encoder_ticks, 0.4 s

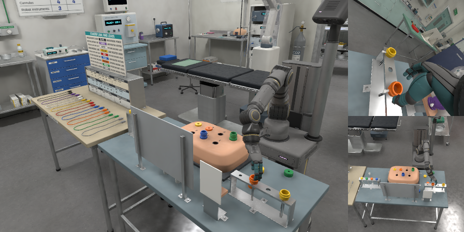R joints -26 25 -18 91 44 40 -61, 551 171 148, 0 0 -100, 71 70 0, 54, tips 12 6 105, 20 72 106, 5 72 105. Torso joints 471. Base. Camera 1308 581 757, -60 -69 -40, -74 67 -4
1751,2333,1839,3085,2550,2506,1348,54,12,6,105,20,72,106,5,72,105,471,0,0,2048

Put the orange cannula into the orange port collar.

1756,2337,1846,3093,2560,2494,1337,54,12,6,105,20,72,106,5,72,105,471,0,0,2048
